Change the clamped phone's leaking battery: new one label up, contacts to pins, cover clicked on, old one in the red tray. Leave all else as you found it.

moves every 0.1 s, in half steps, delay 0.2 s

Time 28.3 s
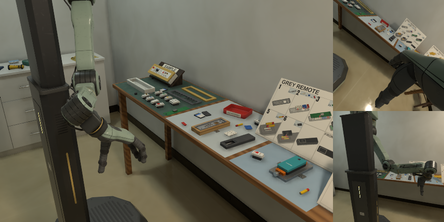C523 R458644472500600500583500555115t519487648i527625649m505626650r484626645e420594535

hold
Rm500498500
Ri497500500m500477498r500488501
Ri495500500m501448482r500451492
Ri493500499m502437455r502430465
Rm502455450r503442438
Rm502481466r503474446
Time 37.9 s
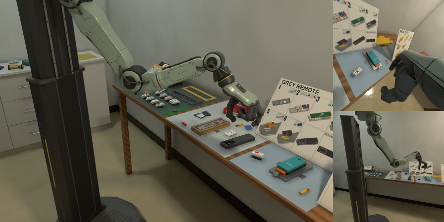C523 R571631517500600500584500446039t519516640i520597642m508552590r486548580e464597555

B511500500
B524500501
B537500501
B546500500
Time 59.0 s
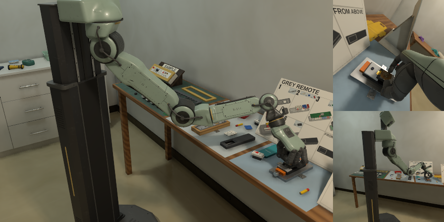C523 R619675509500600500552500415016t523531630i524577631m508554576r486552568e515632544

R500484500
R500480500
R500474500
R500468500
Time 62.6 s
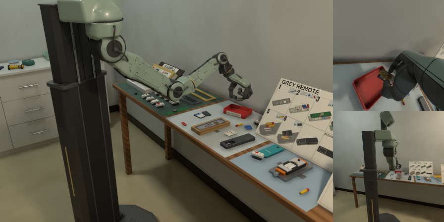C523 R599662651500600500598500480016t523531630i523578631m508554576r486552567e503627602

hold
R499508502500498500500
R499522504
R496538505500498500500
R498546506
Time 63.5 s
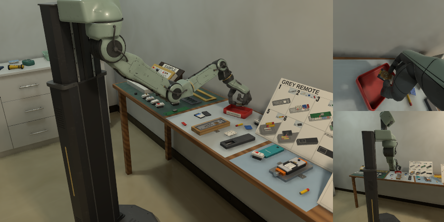C523 R599672652500600500598500481016t523531630i523578631m508554576r486552567e501629601

R498530499
R498522499
R500514500
R500508500
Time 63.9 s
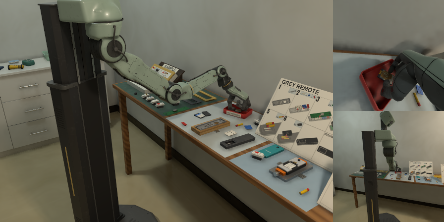C523 R599681652500600500598500482016t523531630i523578631m508554576r486552567e501630601

R500502500
hold
hold
Rt500508496i502491496
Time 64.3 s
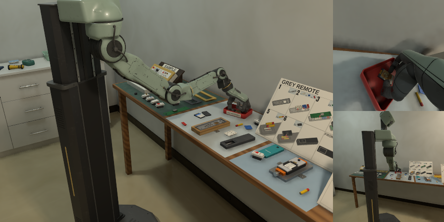C523 R599683652500600500598500482016t523531630i523578631m508554576r486552567e501630600

Rt501500500i500499500
Rt500499500i500501500
hold
Rt500498500i500502500
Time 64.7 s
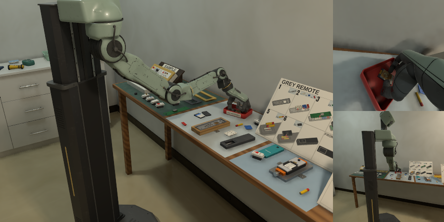C523 R599683652500600500598500482016t524531630i523578632m508554576r486552567e501630600

Rt499496499i499505499m500499505r500498505
Rt499495499i499507499m500498508r500497508
Rt499498499m500498509r500498509
Rm500500507r500499507
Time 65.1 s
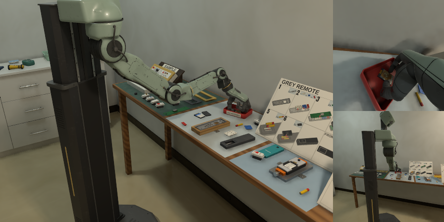C523 R599683652500600500598500482019t523528630i523580631m508553578r487551568e501630600

Rt500501500m500501505
R500496500r500500502
R500490500t500501500r500500501
R500484500r500500501
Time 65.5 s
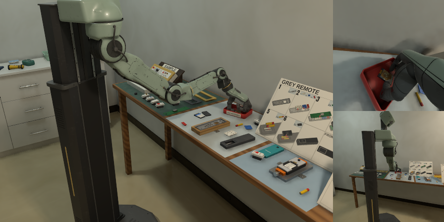C523 R599683652500600500598500482023t522526629i522586631m508552588r487548578e501630600

R500480500m500500501
R500476500
R500468500
R498460499
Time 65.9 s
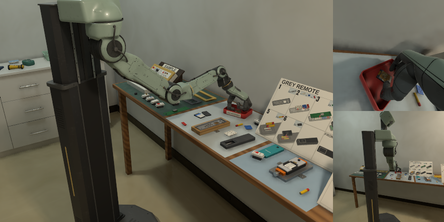C523 R599680652500600500598500482023t522527629i522586631m508552589r487548579e501630601

R498454499
R497444501
R494428504
R475424514
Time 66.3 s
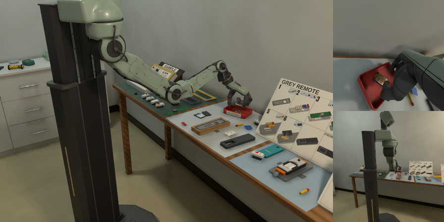C523 R598672652500600500598500482023t522527629i522586631m508552590r487548580e501629601

R446432529500502500500
R420452543
R404478552499502502500
R395498557499502502500
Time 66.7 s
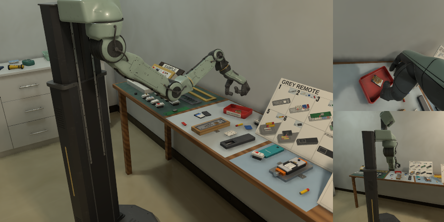C523 R593656656501600500598499481023t522527629i522586631m508552590r487548580e500628604

R393502558499504502500
R394504556
R399502554499502502500
R410502547
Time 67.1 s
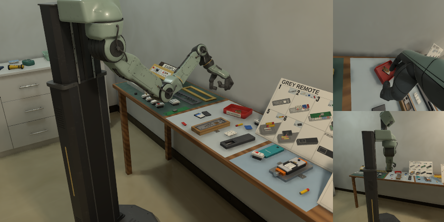C523 R571653668501600501598500480023t522527629i522586631m508552590r487548580e489632610

R423500542499502502500
R439500533
R454500526
R470500517
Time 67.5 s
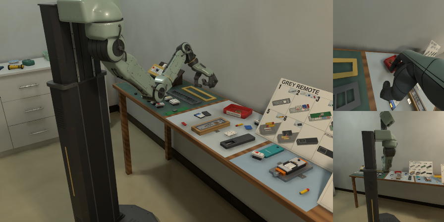C523 R551653679500600500598500478023t522527629i522586631m508552590r487548580e479633615

R486500508
hold
R501500498500502500500
hold
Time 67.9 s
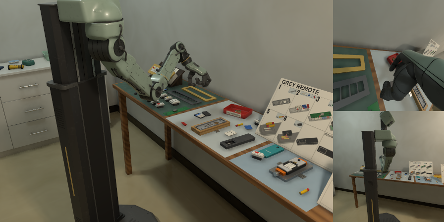C523 R544653683500600500598500478023t522527629i522586631m508552590r487548580e476633618

R500500500500500500500
B500500497
B500500488
B500500475
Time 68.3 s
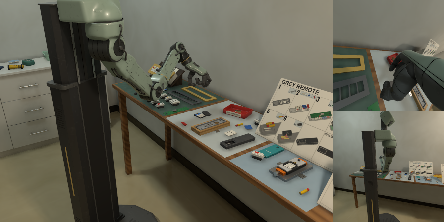C523 R544653683500600500597500477023t522527629i522586631m508552590r487548580e476633618

B500500462
R503500497 B500500452
B500500446
B500500442
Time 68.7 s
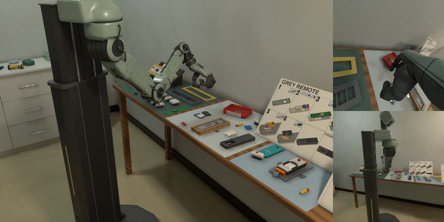C523 R552653675500600500596500471023t522527629i522586631m508552590r487548580e479633614

B500500442
R499498497 B500500445
B500500451
B500500460
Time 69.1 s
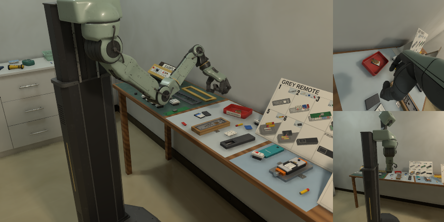C523 R570654651500600500589500455023t522527629i522586631m508552590r487548580e487633603

R499500502 B500500471
R499500504 B500500484
R498500506 B499500495
B495500500
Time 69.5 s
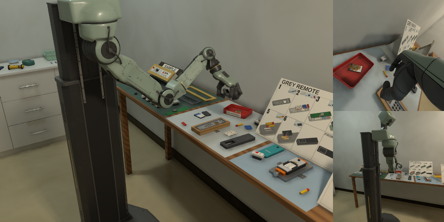C523 R579653631500600500583500444023t522527629i522586631m508552590r487548580e492633595

B489500501
B482500501
B475500500
B469500500
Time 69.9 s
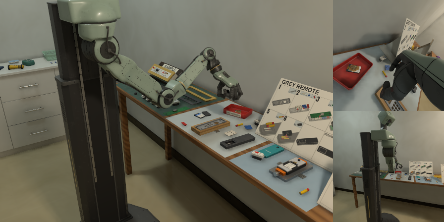C523 R579654632500600500582500443023t522527629i522586631m508552590r487548580e491633597

B464500500
B458500500
B453500499
B449500499
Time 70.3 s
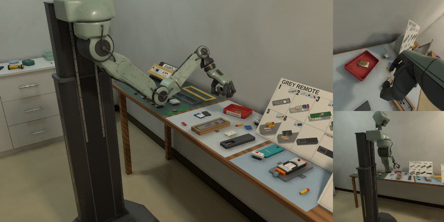C523 R571653643500600500582500443023t522527629i522586631m508552590r487548580e483633607

B446500499
B443500500
B440500500
B438500500
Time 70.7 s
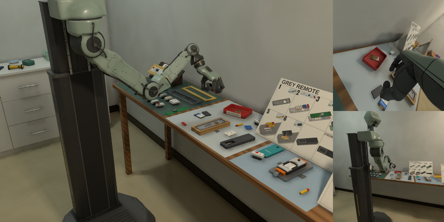C523 R558653661500600500582500443023t522527629i522586631m508552590r487548580e471633625

B436500499
B436500499
B436500499
B436500500
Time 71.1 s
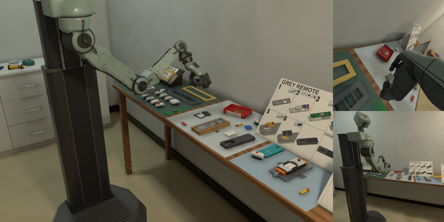C523 R543653683500600500582500443023t522527629i522586631m508552590r487548580e455633647

B437500500
B439500500
B442500499
B445500499
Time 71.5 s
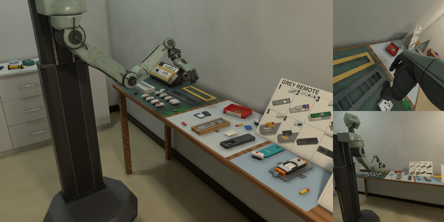C523 R527653706500600500582500443023t522527629i522586631m508552590r487548580e439633670

B449500499
B453500500
B458500500
B463500500
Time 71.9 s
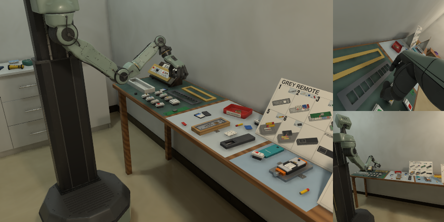C523 R513653726500600500582500443023t522527629i522586631m508552590r487548580e425633690

B469500500
B475500500
B481500500
B487500500
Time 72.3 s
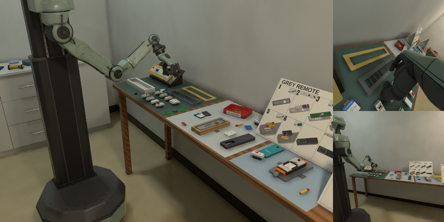C523 R503653739500600500582500443023t522527629i522586631m508552590r487548580e416633704

B493500500
hold
hold
hold
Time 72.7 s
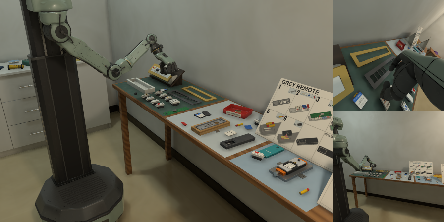C523 R500653744500600500582500443023t522527629i522586631m508552590r487548580e412633709

hold
R497500503
R486500516500506500500
R473502533500514500500
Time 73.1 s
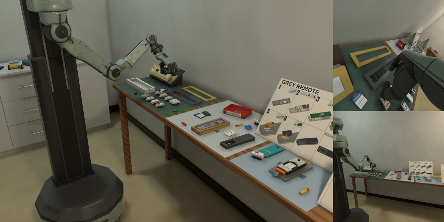C523 R500653744500600500582500443023t522527629i522586631m508552590r487548580e412633709

R460508549500518500500
R454518555500520500500
R459530547500518500500
R470540536499514502500
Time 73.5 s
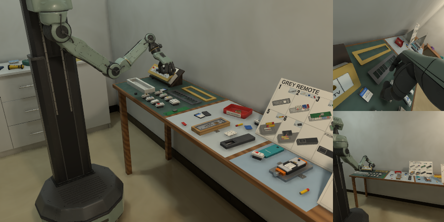C523 R495654751500600500577500436023t522527629i522586631m508552590r487548580e410631713

R482538519499508502500
R493528506
R497516501
R500508500
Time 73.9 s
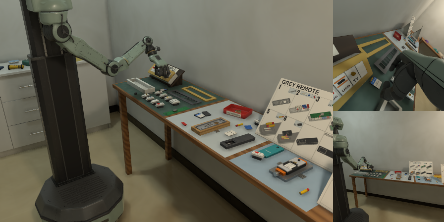C523 R488661759500600500569500428023t522527629i522586631m508552590r487548580e407630718

R500504500
hold
hold
hold
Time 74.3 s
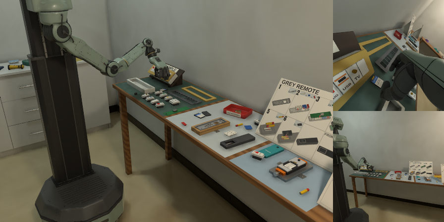C523 R488664759500600500569500428023t522527629i522586631m508552590r487548580e407630718

R502514501500502500500t500498500i500502500
R504530501
R506542500500504500500
R506546500
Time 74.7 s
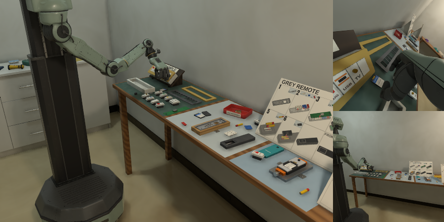C523 R488667759500600500569500427024t522526629i522587631m508552590r487548580e407630718

R504546500501502498500
R504546500501502498500
R504540501
R502532501500502500500
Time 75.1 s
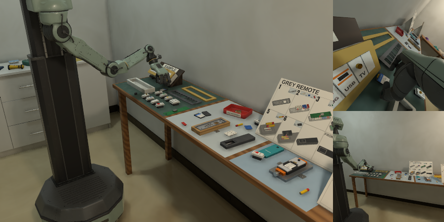C523 R489677759500600500567500426026t522525629i522588631m508552590r487548580e407631717

R500526500
R500518500
R500510500
hold
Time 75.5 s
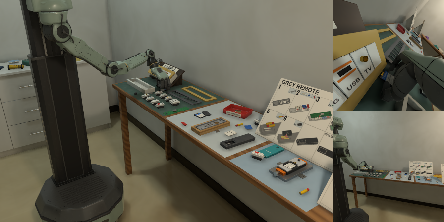C523 R490684759500600500566500425026t522525629i522588631m508552590r487548580e407631717

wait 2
Rt500504500i500496500
Rt500505500i501495500
Ri501495500
Rt500503500i501495500
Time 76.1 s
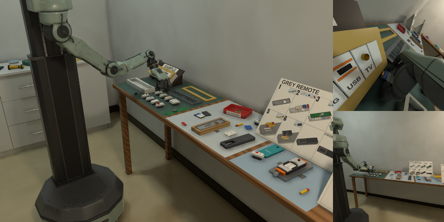C523 R490685759500600500566500425024t522526629i522587631m508552590r487548580e407631717

Ri500495500
Rt500502500i500495500
Rt500501500i500498500
Rt500502498i501497498m500500499r500500499
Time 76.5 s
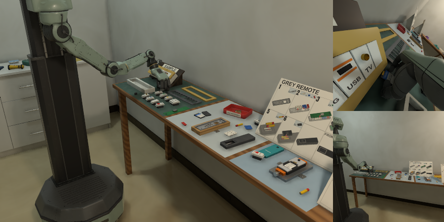C523 R490685759500600500566500425016t523531629i523580631m508552590r487548580e407631717

R500498500m500500497r500500498
R500492500t500504498i501495498r500500497
R500486500t500504499m500500497r500501497
R498484499t500505498i501493498m500500497r500501497
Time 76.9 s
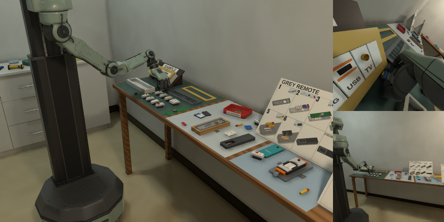C523 R490684759500600500566500425015t523531629i524579630m508552588r487548578e407631717

R496480499m500500497
R495474496
R492468493t500506498i501491497m500500498r500500498
R486462491
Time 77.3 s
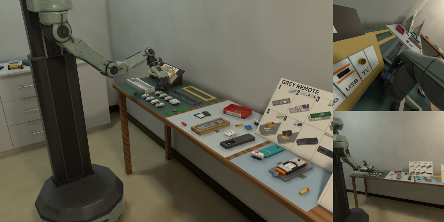C523 R489680759500600500566500425015t523532629i524579631m508552584r487549575e407631717

R483454489t500508497i501490496m500500498
R483448489
R494444483500498500500t501509496i502490495r500500499
R515444471501492498500
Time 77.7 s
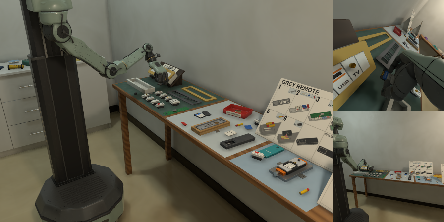C523 R486671757500600500566500425015t523532630i523579631m508553582r487549573e405633716

R533450451501490498500t501510496i502488495m500501498r500501498
R544456427499492497500t500511495
R547468409
R548482394500500500500t500512495i502487494m500500499r500500499
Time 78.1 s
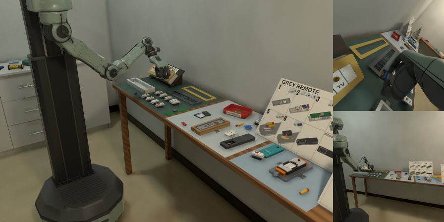C523 R491659749502600501570499429015t523531630i523578631m508553580r487550571e407634713

R548490388499504502500
R547492385499504502500t501514494i503486493m500500499r500500499
R544492388500504500500
R542492392500506500500i503485493m500500498r500501499
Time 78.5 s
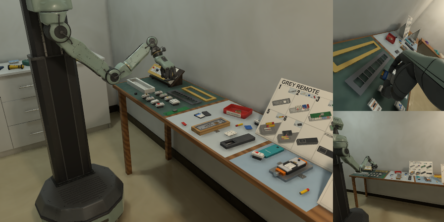C523 R501655725501600501570500429015t523532630i523579631m508553579r487550570e411637702

R538494403497506501500t501515493i503484492r500501499
R531494416497504501500
R525494433t501517493i502483492m500500499r500500499
R520496448498502499500
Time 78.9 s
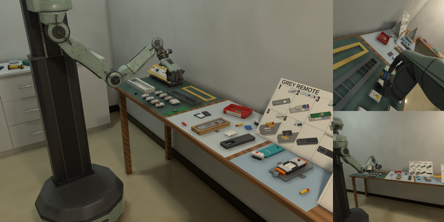C523 R509654703500600500568500426015t523532630i525578631m508553577r487551569e416639692

R513496466
R505498487500502500500
hold
hold
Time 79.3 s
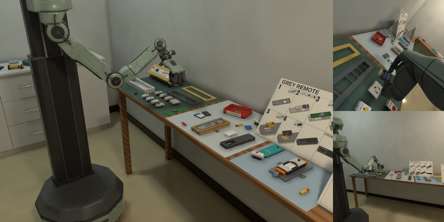C523 R513653692500600500567500425015t523531630i523578631m508553577r487551568e419638686

hold
B501500500
B505500500
B511500500
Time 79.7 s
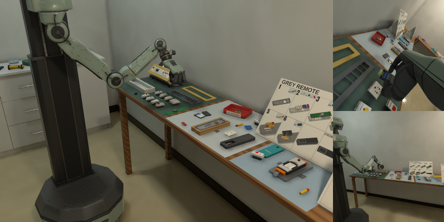C523 R513653693500600500566500425015t523531630i523578631m508553577r487551568e419638686

B518500500
B523500500
B529500500
B534500500
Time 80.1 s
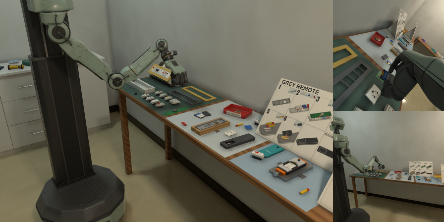C523 R516653688500600500566500425015t523531630i523578631m508553577r487551568e422638683

B539500500
B543500500
B548500500
B552500500
